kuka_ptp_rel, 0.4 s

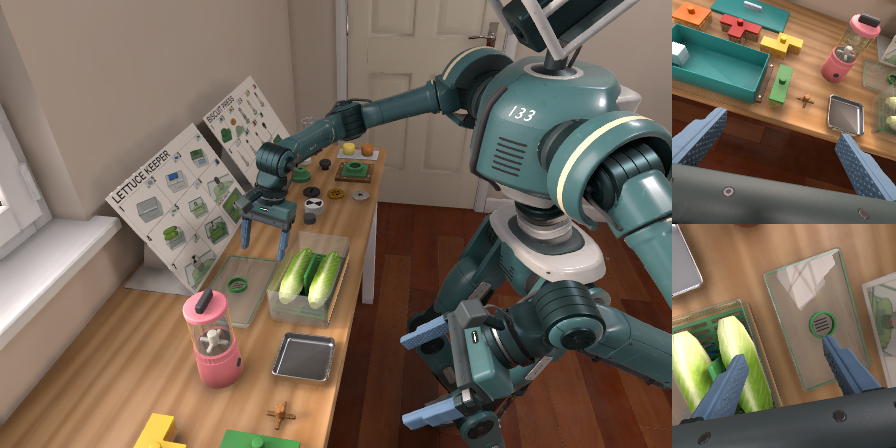R joints 71 21 -71 74 -117 83 -10, 590 -93 147, 23 10 -97, 84 -53 15, 75. L joints -16 56 31 126 -108 67 -2, 435 377 252, 72 -27 -64, -33 -94 2, 110. Torso joints 419. Base. Camera 616 717 761, -19 -80 -57, -97 24 -2

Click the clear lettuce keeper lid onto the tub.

R: PTP_REL {A1 -13.99, A2 10.25, A3 11.77, A4 1.26, A5 3.92, A6 -27.08, A7 -6.35}
L: PTP_REL {A1 0.03, A2 0.03, A3 0.02, A4 -0.04, A5 0.06, A6 0.03, A7 -0.01}
